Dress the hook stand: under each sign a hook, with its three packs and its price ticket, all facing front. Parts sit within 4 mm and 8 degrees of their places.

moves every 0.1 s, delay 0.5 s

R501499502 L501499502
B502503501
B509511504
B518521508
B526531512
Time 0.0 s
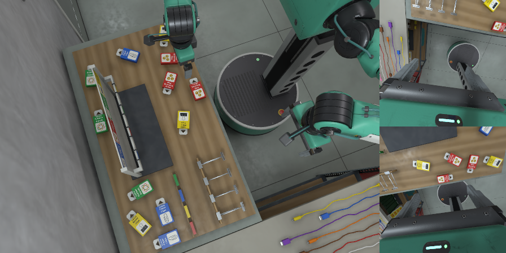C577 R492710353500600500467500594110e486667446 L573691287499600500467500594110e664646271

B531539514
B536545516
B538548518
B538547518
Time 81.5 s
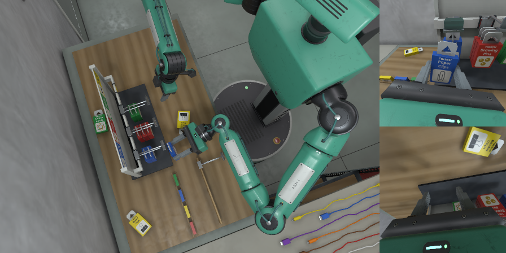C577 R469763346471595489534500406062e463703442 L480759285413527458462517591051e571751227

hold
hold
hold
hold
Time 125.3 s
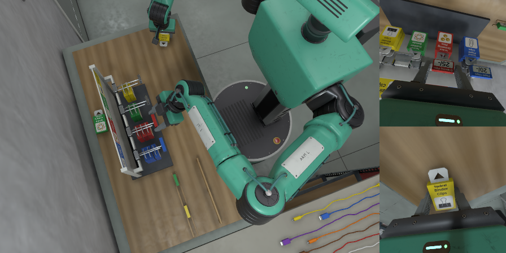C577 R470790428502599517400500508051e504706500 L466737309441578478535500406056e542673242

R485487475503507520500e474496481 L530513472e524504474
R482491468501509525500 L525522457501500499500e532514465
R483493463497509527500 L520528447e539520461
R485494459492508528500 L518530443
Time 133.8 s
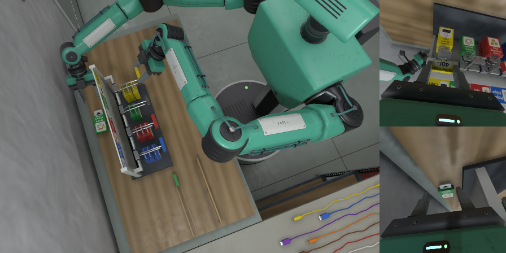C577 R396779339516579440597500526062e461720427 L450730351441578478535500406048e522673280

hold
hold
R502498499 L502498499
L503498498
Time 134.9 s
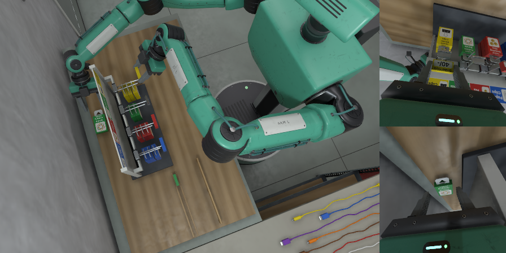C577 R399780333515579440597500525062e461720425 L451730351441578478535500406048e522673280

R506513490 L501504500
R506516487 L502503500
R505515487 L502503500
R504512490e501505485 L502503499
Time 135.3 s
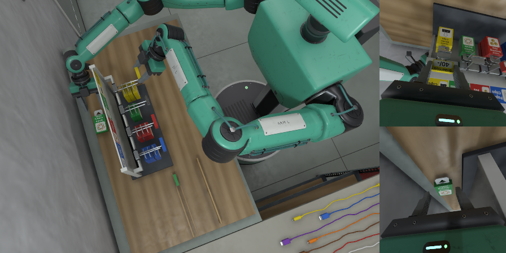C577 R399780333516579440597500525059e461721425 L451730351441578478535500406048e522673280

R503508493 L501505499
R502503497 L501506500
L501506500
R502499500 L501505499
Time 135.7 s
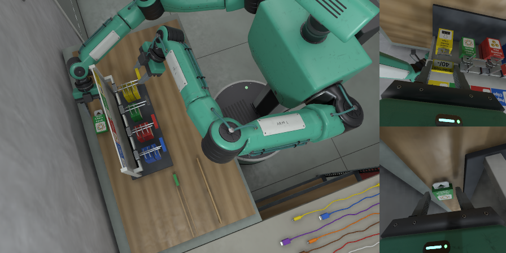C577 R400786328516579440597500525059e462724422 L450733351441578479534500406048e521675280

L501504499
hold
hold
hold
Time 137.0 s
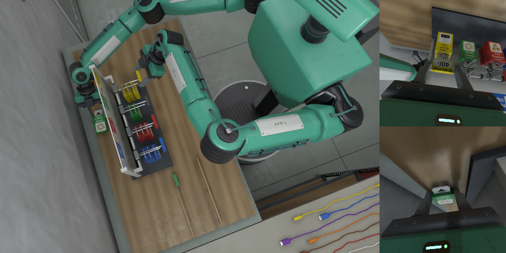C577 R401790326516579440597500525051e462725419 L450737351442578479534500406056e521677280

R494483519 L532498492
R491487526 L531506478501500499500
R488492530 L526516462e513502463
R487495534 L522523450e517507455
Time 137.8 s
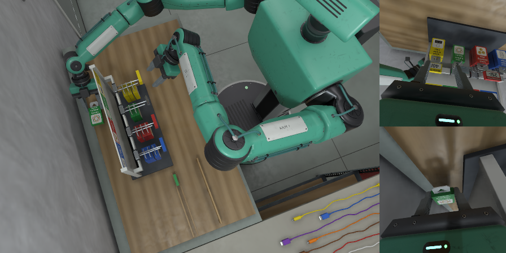C577 R398780334516579440597500525051e461721425 L464735348442578479534500406056e524674273

R497494534500498505500 L518526442
R507492533500496509500 L518526443500500499500
R521490531500493514500 L518525444
R534488529501490518500e521490562 L518525445500500499500e541513465
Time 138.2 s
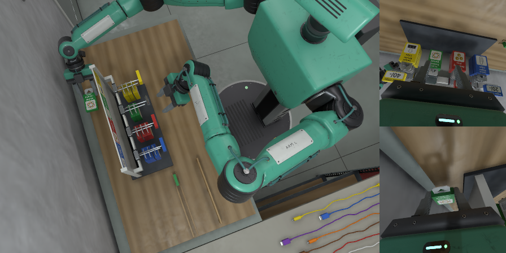C577 R391780349516579440597500525051e462720430 L472746325442579479535501406056e533677252

R544486527501487522500e527487564 L518524446500499499500
R550485525502486524500e532487561 L517523447500499499500
R554485525504485526500e537487558 L515522451
R555484525505484526500e539486552 L513519457
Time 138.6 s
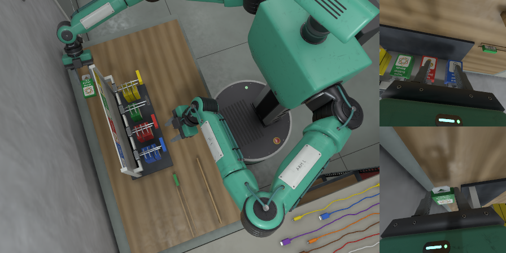C577 R389778364512580441596507529051e464719442 L480758299443580480534501406056e548684231

R555484522507484527500 L510514468
R553484515509484526500 L507508481
R547486498510484526500 L503503492
R541488481512484526500 L501501497500500499500
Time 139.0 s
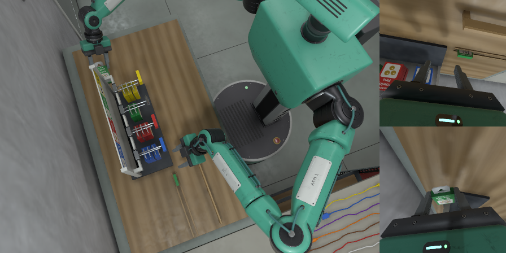C577 R406772377496582443582535545051e477713471 L487769276444581480535500406056e567690217

R536489464513485524500
R533489451514486524500
R531490445516486524500e455507453
R530489444517486524500e450504437
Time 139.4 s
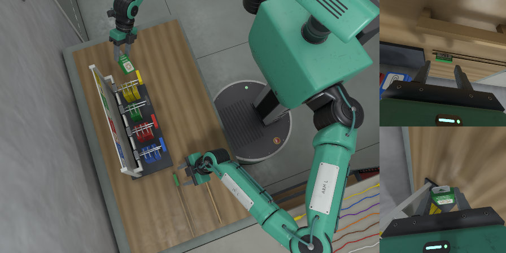C577 R429765386475582448550557566051e494708492 L491775262445581480535500406056e579694211

R531488444518487523500e450504425
R530489447519488522500e455501416
R527490449519489520500e463497411
R520491454517491517500e474493418
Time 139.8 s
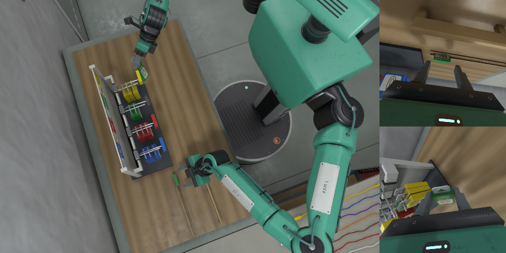C577 R446761372456578456510553584051e489709487 L491775261445581480535500406056e579693211

R510493465513494512500
R502495477509496508500
R496497488
R494498495501499501500
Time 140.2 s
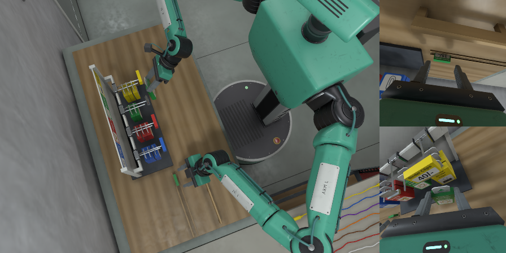C577 R458756348438570465478527594051e468710457 L491775261445581479535500406056e579693211

hold
hold
hold
hold
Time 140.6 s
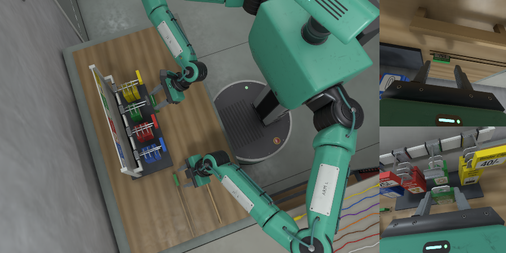C577 R463753331428563472465501594051e460707429 L491776261445581480535500406056e579693211

R500500501
R500500502 L500499502
R500500502
hold
hold
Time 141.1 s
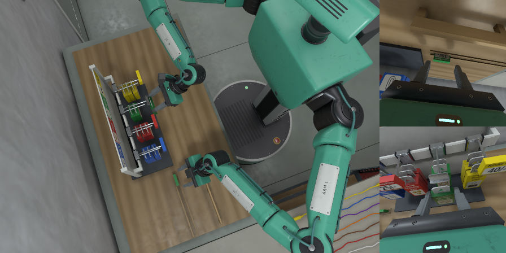C577 R462753330428563472464500593051e460707428 L491775261445581480535500406056e579693211

hold
R497499499 L499503500
R492500497499501499500 L496508500500500501500
R491501497 L491513498
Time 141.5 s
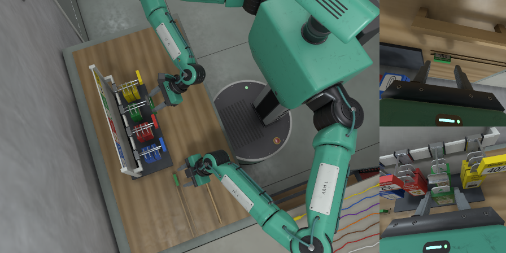C577 R461754330428563472464500593051e460707428 L491775261445581480535500406056e579693211

R493500498 L488517497
R492499498e500498501 L489517497
R491500497e500497499 L492514497
R489501496e500498499 L494508498499500501500
R488502496 L497504499
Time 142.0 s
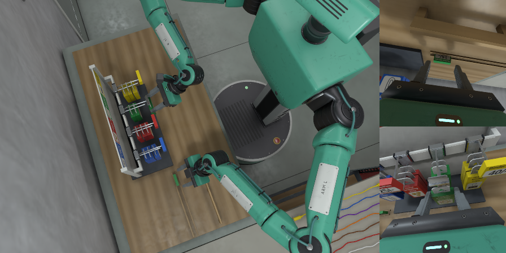C577 R459754329428563472465501594051e460707429 L490777261445581480535500406056e578695211

R491501497 L499501500
R495501498
hold
hold
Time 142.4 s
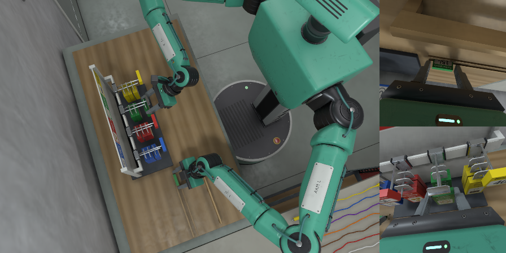C577 R455754328428564472465501594051e460707429 L485784259445581480535500406056e574699212

hold
R501499501500500500511 L501499500500500500488
hold
hold
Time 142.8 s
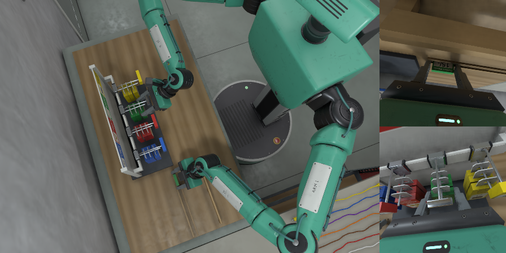C577 R451755326428564472465501594051e460707429 L483786259444580479535500406056e573700213

hold
R503499502 L501497501
R506499503 L500495501500500500495
R512496508501498500500 L500490503
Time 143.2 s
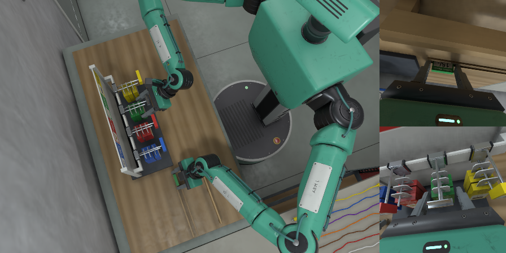C577 R451755326428564472465501594062e460707429 L484786259444580479535500406048e573700213

R518492515502496498500 L500483508
R519490524502494497500 L499476517
R517492534503491495500e508488541 L498470527
R511498544505488494500 L496466538
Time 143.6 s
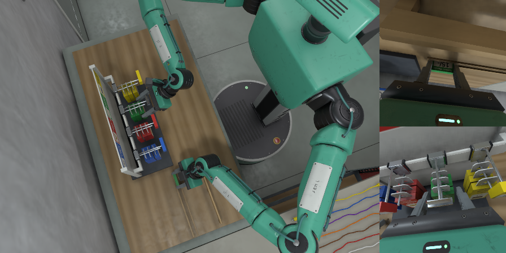C577 R451755327428564472465501594062e460707429 L484785259444580479535500406048e573699212

R503504550506486493500 L494464546500500501500e470480519
R496511554505484492500 L494463551
R493515556504484493500 L494462553
R494516553504485494500 L494462553500500501500
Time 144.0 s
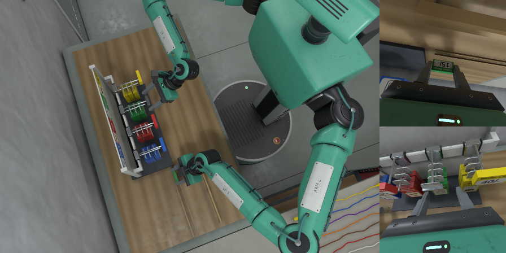C577 R459752334432567469458500591062e461706435 L483778263444580479535500406048e572696213

R495514544503487495500 L494463551
R495511533502490496500 L494464549500500501500
R497507522502493497500 L493464549
R499503512501496498500 L489463547500500501500e473477539
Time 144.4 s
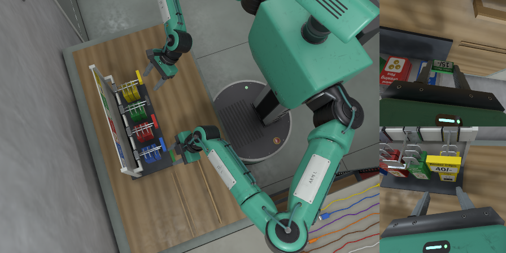C577 R459755356448576461439499579062e472703465 L481762284444580479535500406048e561687221

L482464544e476478539
L475468537500501501500
L470474529
L470482521500500501500
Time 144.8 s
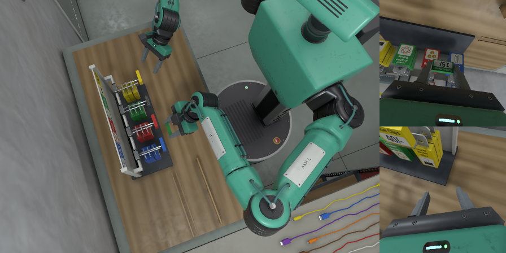C577 R456761374461581456426501567062e490704488 L478746306443579479535500406048e547679234

L475491514
L484499507
L493503502
L499503499
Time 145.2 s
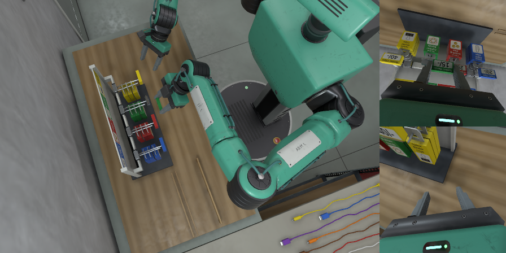C577 R456762376463581455425501566062e493704491 L469732325442579479535500406048e536670251

L501501499500500501500
hold
hold
hold
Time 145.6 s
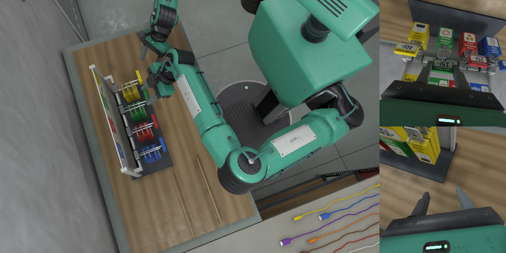C577 R456762376463581456425501566062e493704491 L459729330442579479535500406048e531669259

hold
R502499499 L502499498
hold
hold
hold
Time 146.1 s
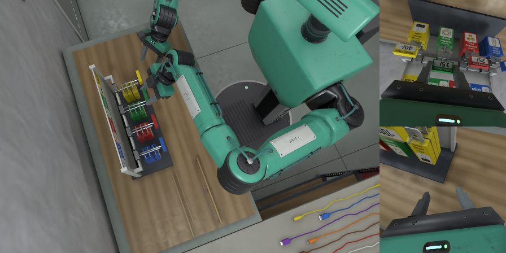C577 R456762376463581456425501566062e493704491 L458730330441578479535500406048e530670260

L502501500
L502504500
L502504499
L502503499
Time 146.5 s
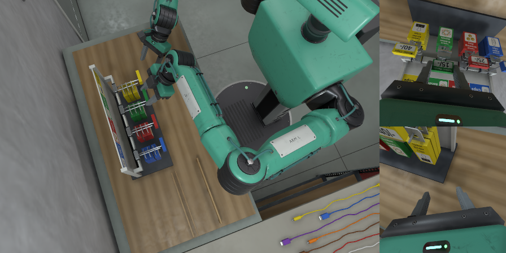C577 R456762376463581456425501566062e493704491 L458730330441578479535500406048e531670259

L501503499
L501504499
L501505499
L502506500
L502506500
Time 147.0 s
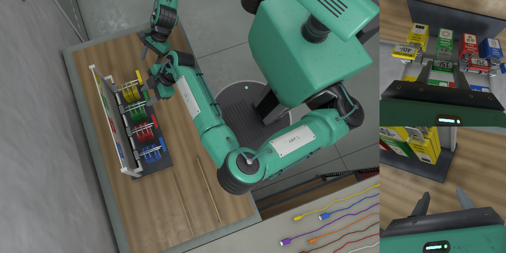C577 R456762376463581456425501566062e493704491 L459732330441578479535500406048e530671259

L501506499
L501504499
hold
hold
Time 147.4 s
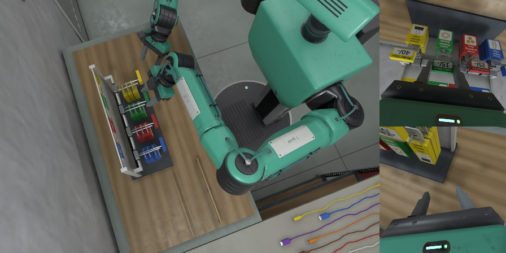C577 R456762376463581456425501566062e493704491 L458734330441578479535500406048e530672259

L502499500
hold
hold
L501499499500500500510
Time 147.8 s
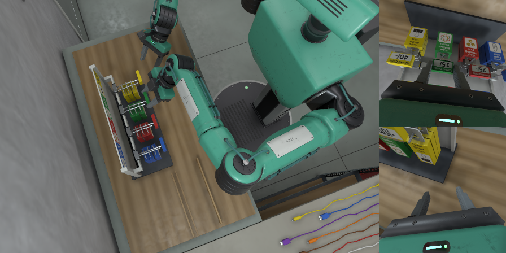C577 R456762376463581456425501566062e493704491 L458737329441578479535500406048e529674259

L501499499500500500508
hold
L504496500
L506492501
L511486503
L517480506
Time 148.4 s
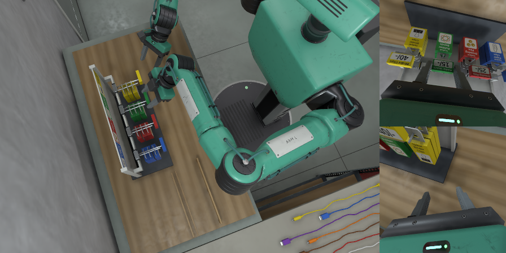C577 R456762376463581456425501566062e493704491 L458737330441578479535500406058e529674259

L523471508e507480502
L526465509
L526466508
L523471507
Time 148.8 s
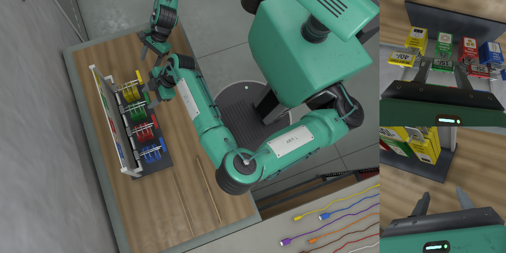C577 R456762376463581456425501566062e493704491 L459735330441578478535500406056e530673259

L517478505
L511486503
R501499499 L506494501
L503498500
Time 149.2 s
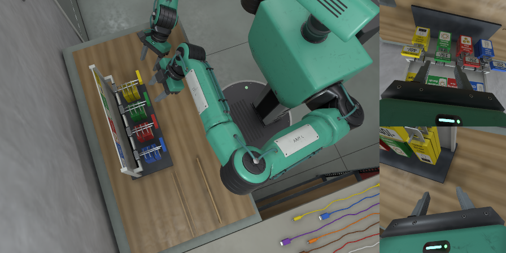C577 R456762376463581455425501566062e493704491 L468724333441578479535500406056e533665260

hold
hold
L499500499503496501506
L497501498507492501500
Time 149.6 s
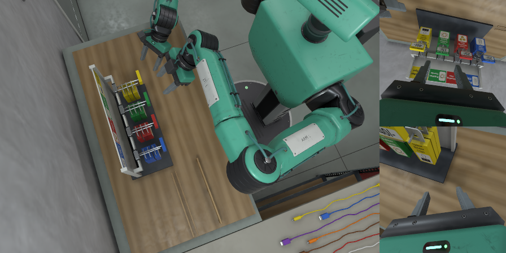C577 R456762376463581456425501566062e493704491 L475714336441578479535500406056e536659260

L493503496512485501500
L488505494517478502500
L485507494520472502500e494515498
L484507493523468502500
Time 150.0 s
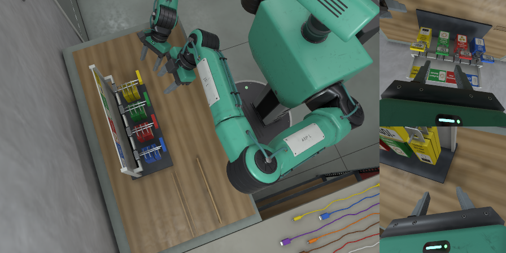C577 R456762376463581456425501566062e493704491 L475714336441578478536501407056e536659260

L483507493523466503500
L483508492523464502500
L483508493521465502500
L483507493521464502500e493516502
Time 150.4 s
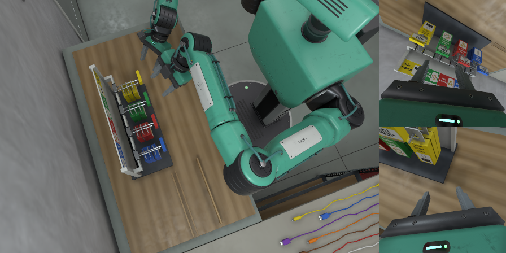C577 R456762376463581456425501566062e493704491 L471716334445581480559520422062e534663259

L483507493520463501500e493514504
L483507492519463501500e493516504
L483508492518463501500e493516505
Re498497498 L483507492518462500500e493515506
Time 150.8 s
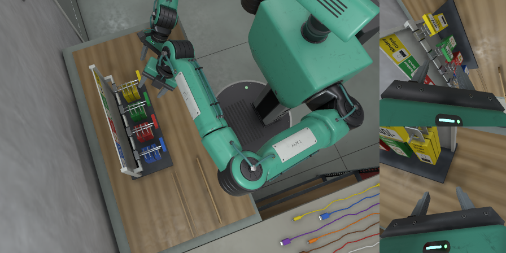C577 R456762376463581456425501566062e493704491 L463720331453587483587541472062e531671258

L483507493517462500500e492514508
L484508493515462500500e492515509
L485509494515461499500e492513511
L488511495514461499500
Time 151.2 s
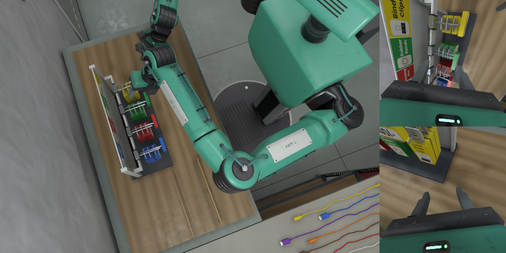C577 R456762376463581456425501566062e493704491 L454723328461591486584542534062e528678259

L492513496513460499500
L497516497512461499500
L500518499510464498500
L502516500508470498500e497512504
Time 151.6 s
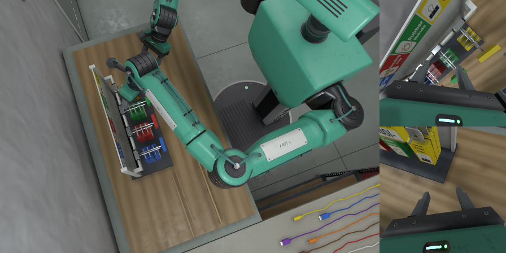C577 R456762376463581456425501566062e493703491 L446727325469595489549526583062e525684262

L503511500506478499500e498508502
L503506499504486500500e499504501
L502503499502493500500e499503502
hold
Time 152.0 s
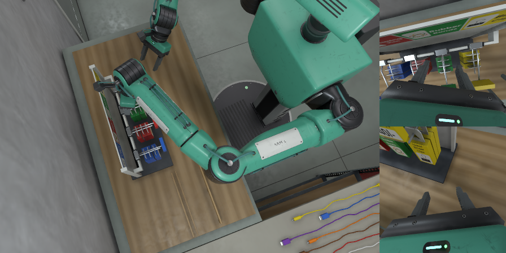C577 R456762376463581456425501566062e493703491 L442734324478597492494507600062e523690265

hold
L502499500
L502500500
L501505499
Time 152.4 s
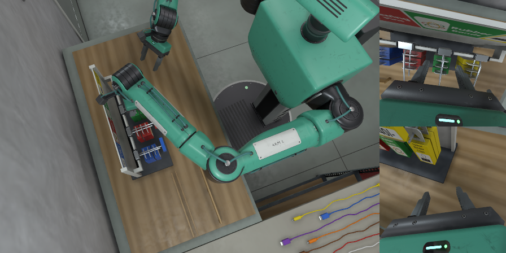C577 R456762376463581456425501566062e493703491 L443739324482598494465499594062e522694265

L499512498
L497521498
L497527498
L497527498
L498522498
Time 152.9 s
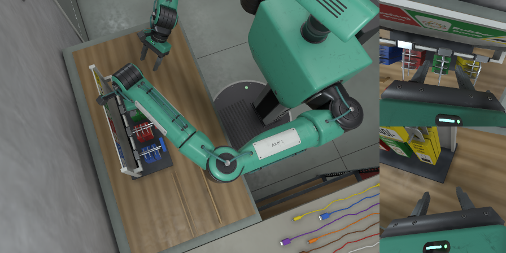C577 R456762376463581456425501566062e493703491 L443739324482598494465499594062e522694266

L499516498
L500509499
L501503500
hold
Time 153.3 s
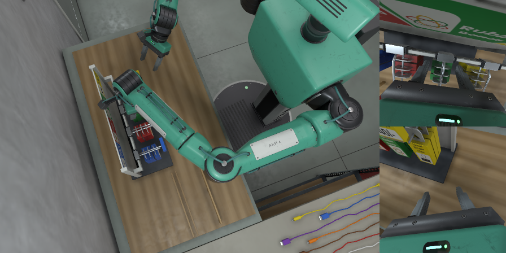C577 R456762376463581456425501566062e493703491 L441749323482598494465499594062e522699266

L501499499
hold
L502499499500500500486
hold
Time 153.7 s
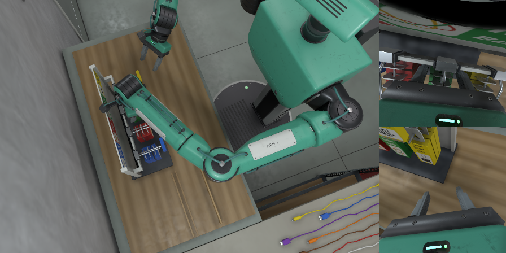C577 R456762376463581456425501566062e493703491 L440756323482598494465499594062e521703266

hold
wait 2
L501498500500500500496
L500498499
L499498499
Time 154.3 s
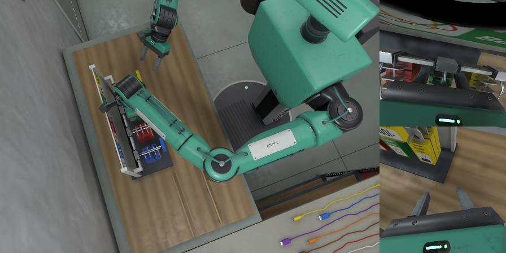C577 R456762376463581456425501566062e493703491 L440756323482598494465499594051e521704266

L499499499
hold
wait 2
L502499499500501501511
hold
